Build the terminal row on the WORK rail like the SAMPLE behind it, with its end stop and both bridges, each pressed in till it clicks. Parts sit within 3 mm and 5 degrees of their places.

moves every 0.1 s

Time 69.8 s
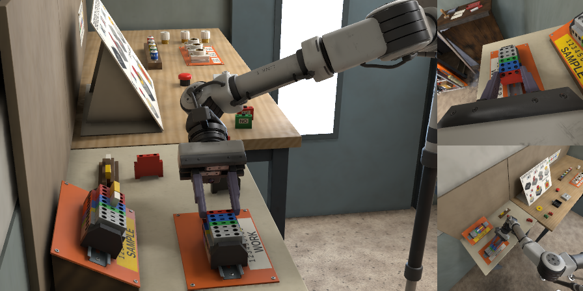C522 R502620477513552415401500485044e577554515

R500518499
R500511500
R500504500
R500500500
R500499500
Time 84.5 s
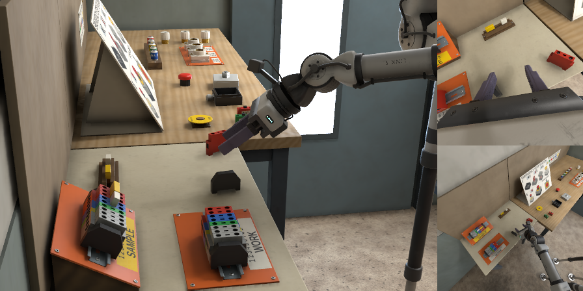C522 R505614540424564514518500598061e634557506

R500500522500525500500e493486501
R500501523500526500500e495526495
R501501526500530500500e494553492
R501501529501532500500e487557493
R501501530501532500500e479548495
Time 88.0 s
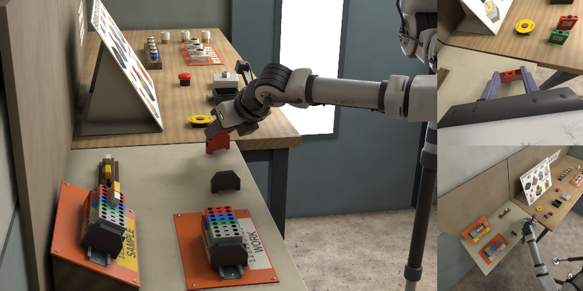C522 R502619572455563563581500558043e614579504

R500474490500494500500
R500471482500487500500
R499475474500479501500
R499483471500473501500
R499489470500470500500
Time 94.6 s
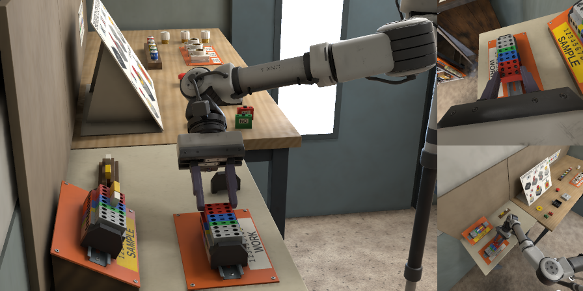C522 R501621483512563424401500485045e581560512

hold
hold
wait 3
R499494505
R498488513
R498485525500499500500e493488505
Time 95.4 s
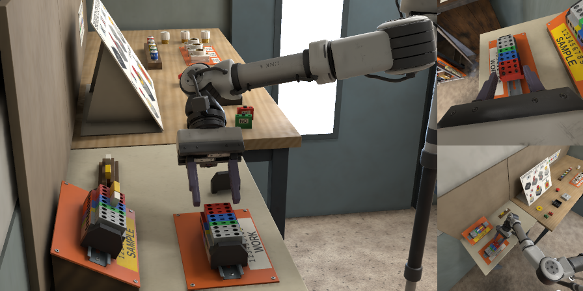C522 R501618486512564424401500485055e581558512

R498487536499498500519e486481510
R499491549498496499500e477475517
R500494558497495499500e471476522
R501497562497494499500e467479526
R502500561497493499500e466483528
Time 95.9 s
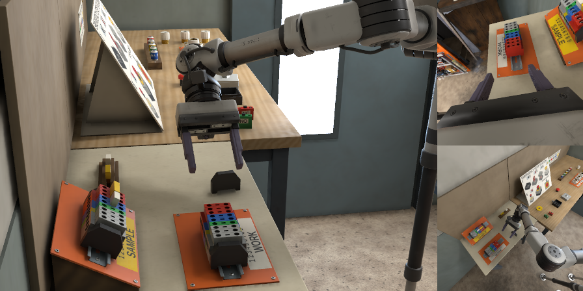C522 R501614511517560422402500478074e569548521

R503503554498494499500e469487527
R503506544498496499500e476498520
R503509528e485503512
R503511515500498500500e491501508
R503508504500499500500e495494507
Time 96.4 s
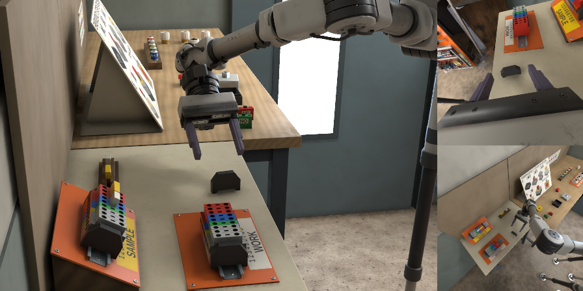C522 R503617530523558422404500472074e558545530

R501505500e497494505
Re499495503
hold
hold
hold
hold
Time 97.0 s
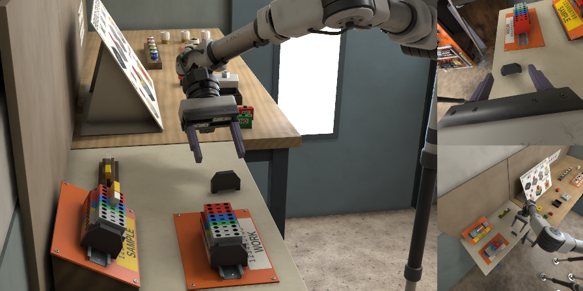C522 R504619530523558422404500472074e558543532

R502503494
R504506489
R505511487500499500500
R504514489
R503516491
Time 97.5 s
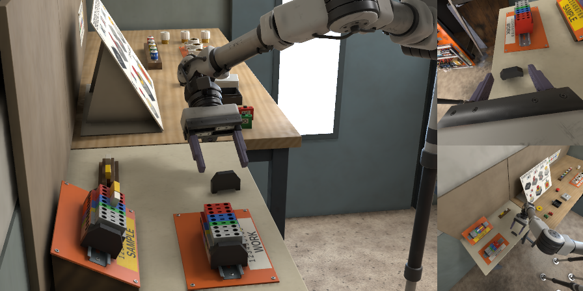C522 R505622526524558422404500471074e559545530

R502516494
R501514497
R500510499
R500506500
R500504500
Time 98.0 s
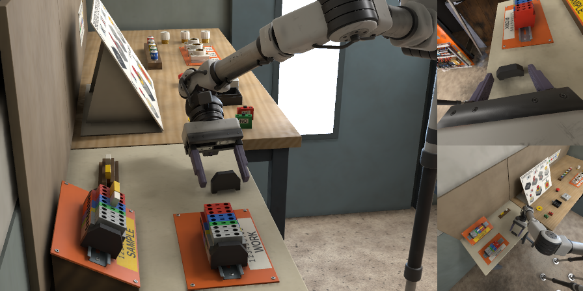C522 R506629524524558422404500471074e558548529

hold
hold
R500500500500500500470
hold
hold
hold
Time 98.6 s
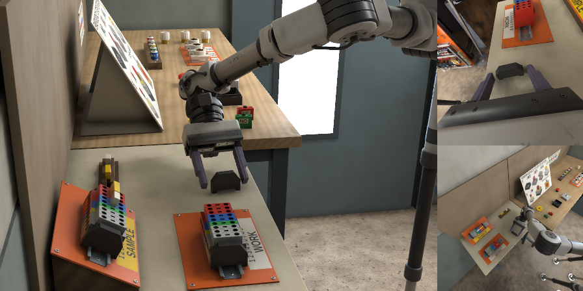C522 R506629524524558422404500471063e558549529

hold
hold
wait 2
R500492499
R499486496
R497483483500502500500
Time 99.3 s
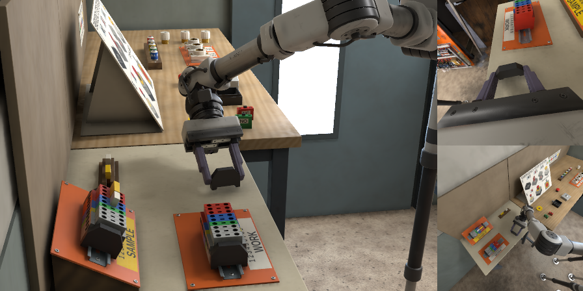C522 R505626523524558422404500471055e559547529

R495486468500504500500
R492490453500506500500
R491496446500508500500
R492499448500508500500e519503485
R494502457500507500500e518512483
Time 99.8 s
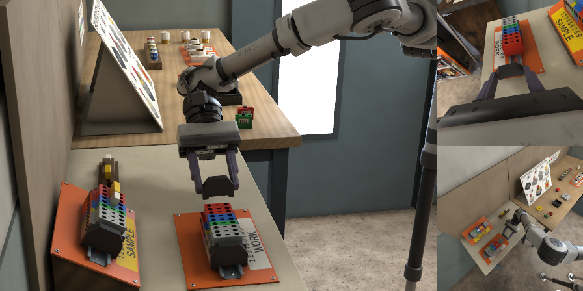C522 R502622501516558420402500481055e568544523

R496504469e513513487
R498504479e507508493
R499503489
R500502495500501500500
R500502498
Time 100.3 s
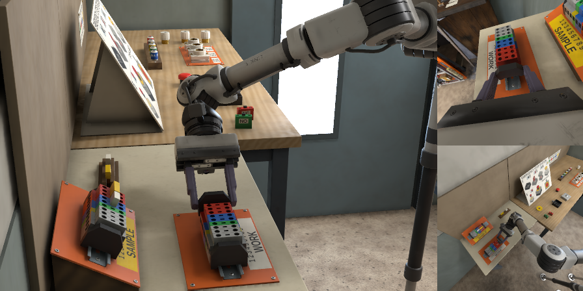C522 R500624491512558419401500485055e571548520

hold
hold
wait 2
R501502496
R502504492
R502505491
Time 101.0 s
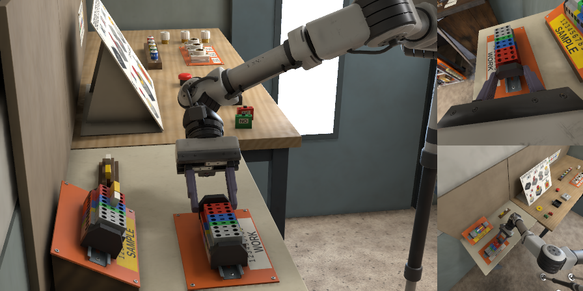C522 R501625489512558419401500485055e572548519

R502505493
R502505496499500500500
R501506498
R500509499
R500512499
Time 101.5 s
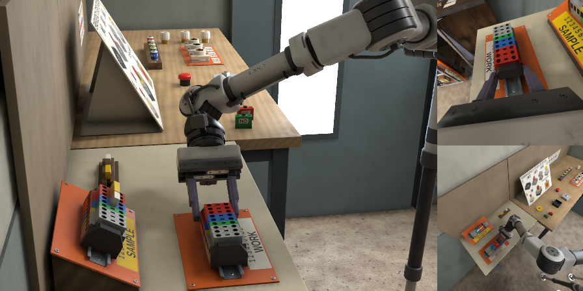C522 R501628487512557419401500485055e572550519

R500514499
R500517499
R500517499
hold
hold
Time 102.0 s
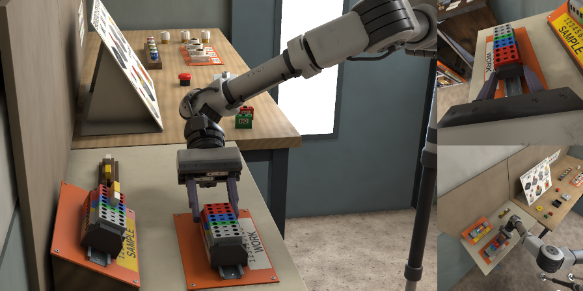C522 R501628487512555417401499485055e571551519

R500513500
R500508500
R500503500
R500499500
R500498500
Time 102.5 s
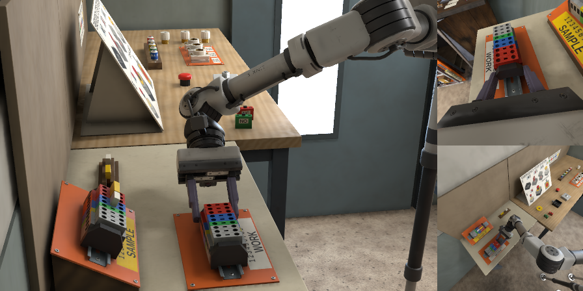C522 R501628487512557418401500485055e571550519

hold
hold
R500498500501500499512
hold
hold
hold
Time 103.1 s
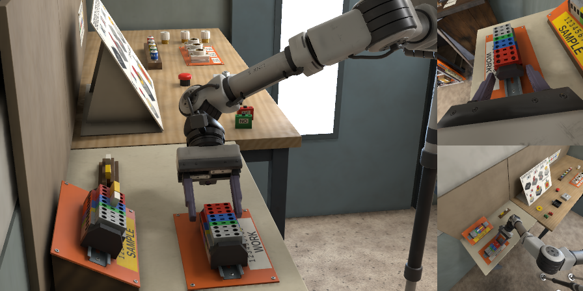C522 R501627487512557419401500485067e572550518

hold
hold
hold
R499495506
R497489513
R490483523500505500500
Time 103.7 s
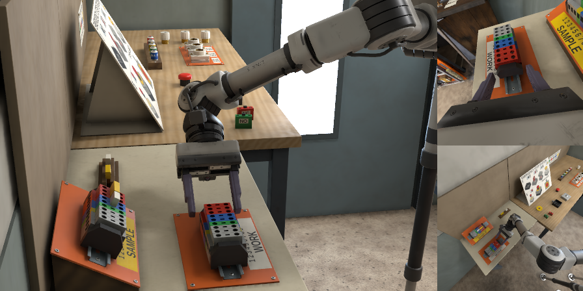C522 R500625490512558419401501485067e571549519

R484483531500511500474
R478486535499520500500e502491502
R474490535499526500500e508498496
R472494534500530500500e511498494
R471496533500531500500e513504491
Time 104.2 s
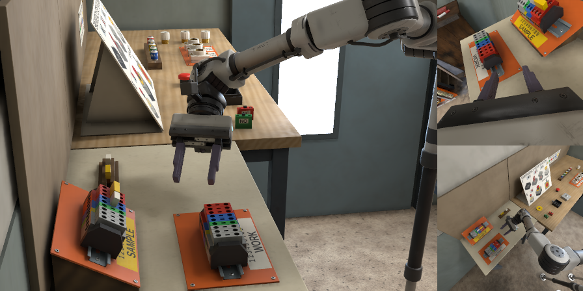C522 R489619507483557420402501521044e573545519

R470498532499531501500e512505492
R470500531499531501500
R469499532500531501500
R469499532500531500500
R469500531500531500500
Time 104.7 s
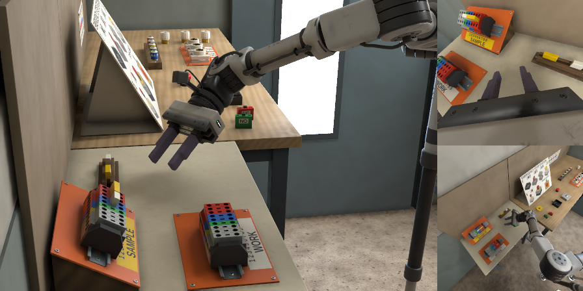C522 R474618524442556440428500570041e578545517

R469501531500531501500e506500497
R469502531500531501500e504500498
R469502530500531501500e502510496
R470502528500526501500e499518495
R472502525500520501500e491515500
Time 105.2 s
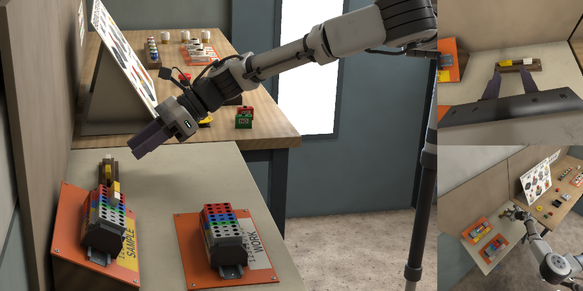C522 R458618540419555477473500596041e579549515

R477503521500512500500e487508504
R483504515500506500500e487506505
R489504508
R494503502
hold
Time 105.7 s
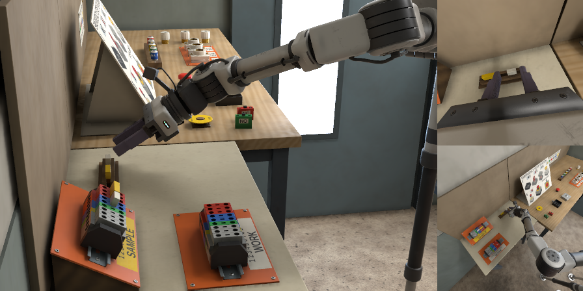C522 R450620547417554487485500599041e574552517

hold
hold
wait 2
R495505500
R490509499
R488512499500501500500
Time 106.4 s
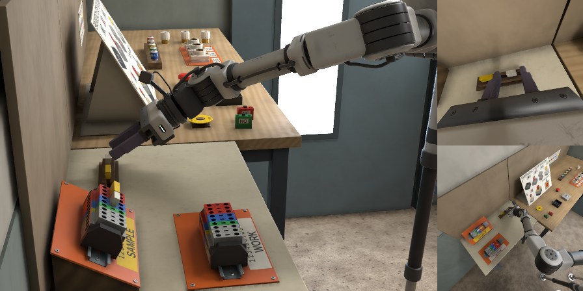C522 R448622546417554487484500599041e572554517

R489510499
R493507500
R496504500
R499502499
hold
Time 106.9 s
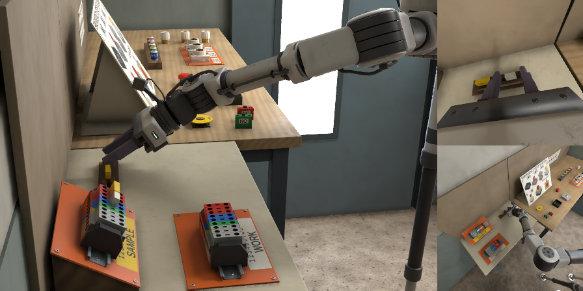C522 R445625546417554487485500599041e570557518

hold
R500500500500500500470
hold
hold
hold
hold
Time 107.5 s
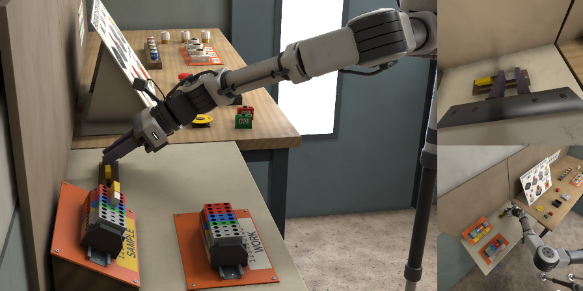C522 R445625546417554487485500599022e570557518

hold
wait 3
R500500501e504516495
Re507528492
Re510534491
Re508535493
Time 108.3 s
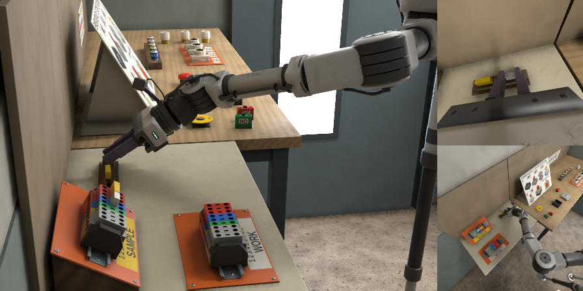C522 R445625546417554488485500599022e572566516

Re509538495
Re506537498
R500501500500500500500e506537500
R500498499e505530501
R500490499e503511500
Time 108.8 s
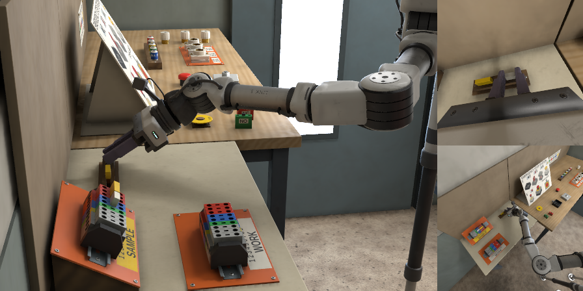C522 R445624546417554488485500599022e576584514

R502480497
R508469492
R517467482
R529472468e535486484
R538481458
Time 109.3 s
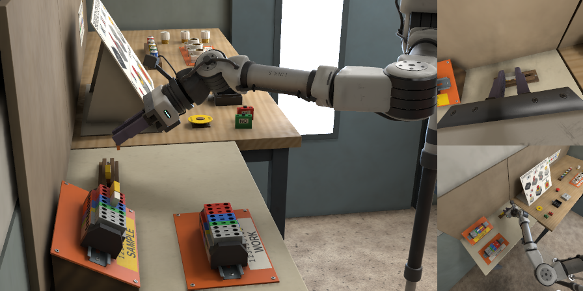C522 R454611536417554487485500599022e584578510

R542490454
R543495454
R543499453e552490491
R543500453e551488495
R543500453e549486497
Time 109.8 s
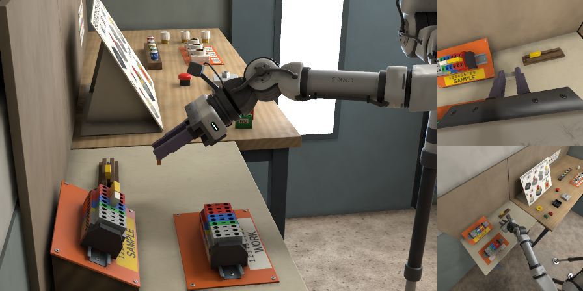C522 R476608512417554487485500599022e612574504

R543501453
R543502453500499499500
R542499453
R543501453
R540501455
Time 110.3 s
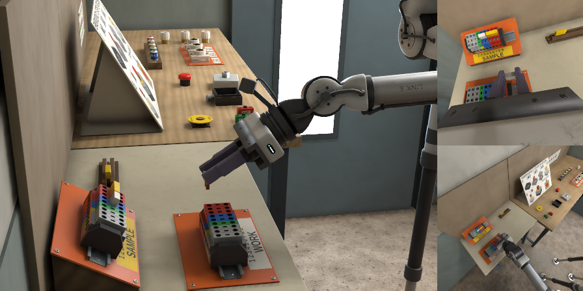C522 R498609487417554487484501599022e634567505

R533502461
R524503470
R516504477
R510504485
R503503492
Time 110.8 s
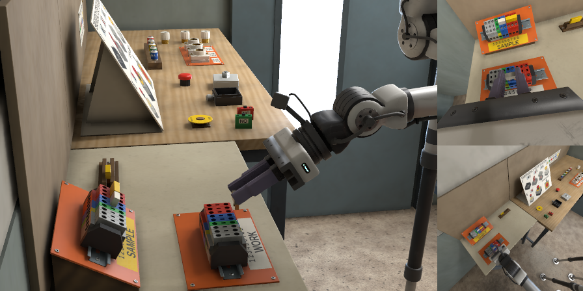C522 R507610474417554487484500599022e643570507

hold
R499501499
hold
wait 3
R493501500
R488503499
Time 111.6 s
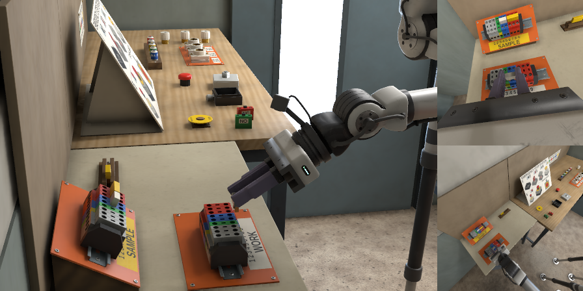C522 R506611474417554486484501599022e642570507

R486505499500501500500
R488505498
R492503499
R497502499
R500503500
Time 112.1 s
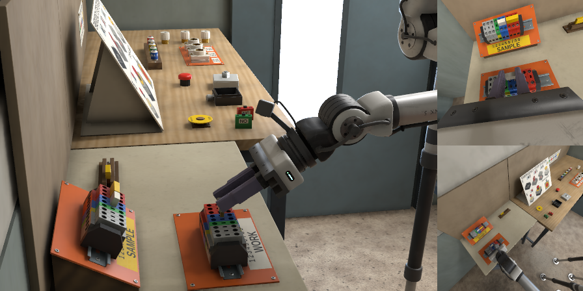C522 R501613473417554487485501599022e637572506

R500506500
R500507500
R500507500
hold
hold
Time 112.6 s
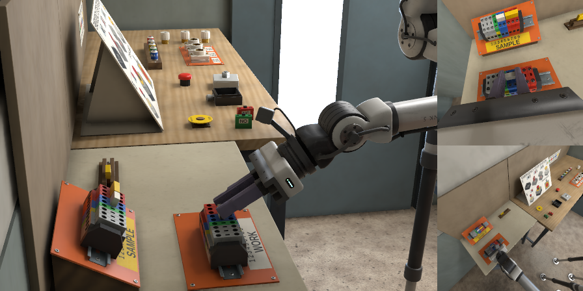C522 R501616473417554487485501599022e637573506

hold
R500505501
R500511501
R499513500
R500516500
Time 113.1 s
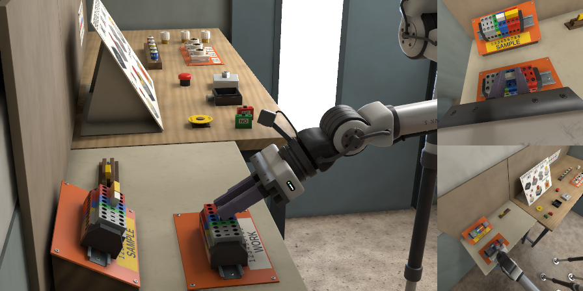C522 R502616473416553487485501599022e637574506

hold
R499515501
R499509501
R499504501
R499501501
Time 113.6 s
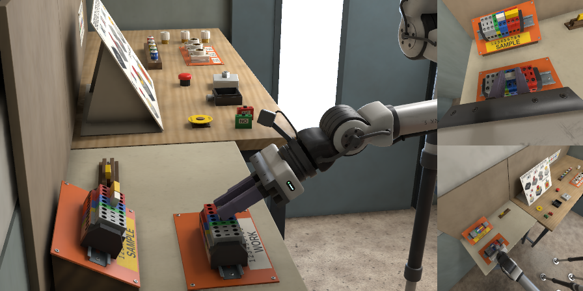C522 R501616473416553487485501599022e637574506

R499498501
hold
hold
R499498501500500500513
hold
hold
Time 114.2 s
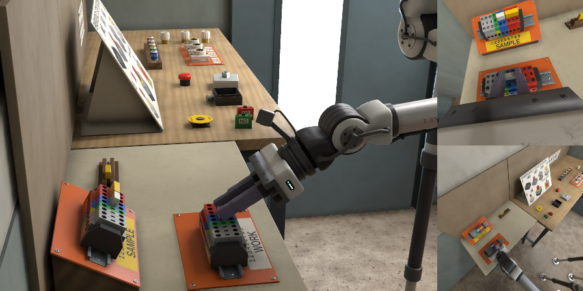C522 R501616473417554487485500599024e637574506

hold
hold
hold
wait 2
R506494500
R510488503
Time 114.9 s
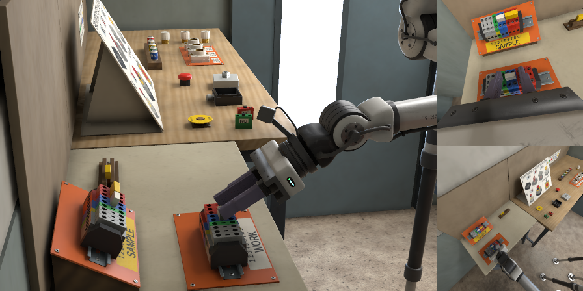C522 R503614474417554487485500599035e638573506

R506484514500498500500
R496484525501495499494
R487489530501491498500e491479499
R481494528501486498500e483498496
R478497526501483498500e474513493
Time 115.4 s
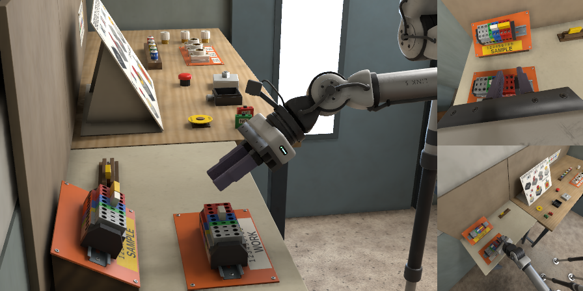C522 R498609486421557475470500595029e636565506

R474497529501479497500e460516493
R470498534501474497500e442514492
R466500537502471497500e427508497
R465497537502470497500e417496504
R466500537503470497500
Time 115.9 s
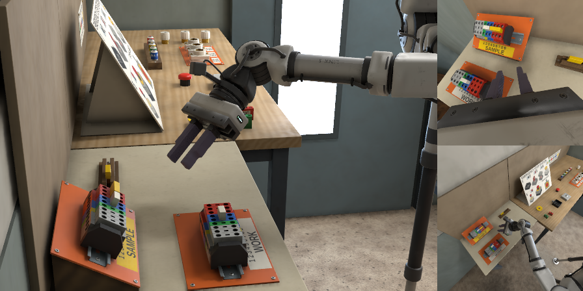C522 R483608504444562445430500572029e606570504

R465498537503470497500
R466500538504471498500
R466501538504471498500
R466502538504471498500e423490549
R466502538504471498500e426483559
